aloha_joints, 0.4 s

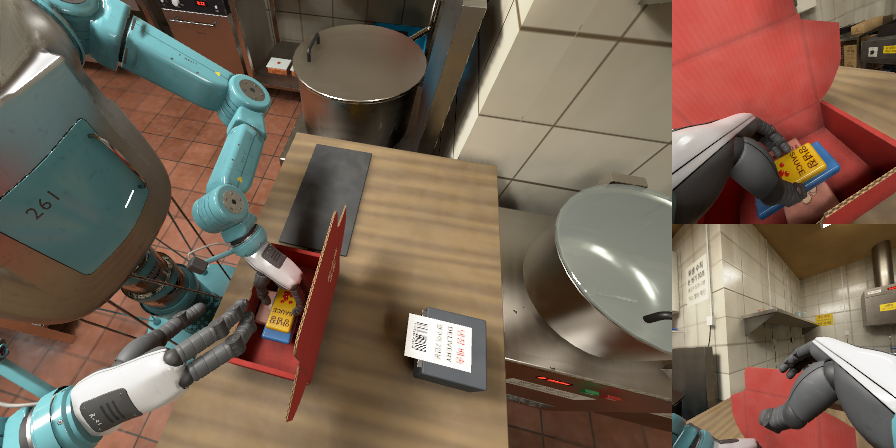R joints 25 63 -28 132 54 -20 60, 446 -130 296, 20 85 -50, 88 6 46, 60, tips 15 9 124, 21 84 126, 4 84 125. L joints 54 18 -79 104 16 -71 90, 462 -46 64, 3 -35 -93, -100 2 -4, 50, tips 14 -12 124, 22 -74 125, 4 -80 126. Torso joints 364. Camera 605 -188 649, -12 50 -85, 97 23 -1
[0.951, 0.321, -1.372, 1.811, 0.276, -1.231, 1.563, 0.52, 0.014, -0.012, 0.124, 0.022, -0.074, 0.125, 0.004, -0.080, 0.126, 0.438, 1.099, -0.488, 2.298, 0.950, -0.345, 1.053, 0.62, 0.015, 0.009, 0.124, 0.021, 0.084, 0.126, 0.004, 0.084, 0.125, 0.364]

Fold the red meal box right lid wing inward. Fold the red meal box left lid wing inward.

[1.069, 0.402, -1.355, 1.965, 0.399, -1.246, 1.445, 0.58, 0.014, -0.012, 0.124, 0.022, -0.082, 0.125, 0.004, -0.082, 0.125, 0.829, 1.169, -0.807, 2.181, 1.708, -0.397, 0.031, 0.51, 0.015, 0.015, 0.124, 0.021, 0.077, 0.125, 0.004, 0.078, 0.125, 0.364]
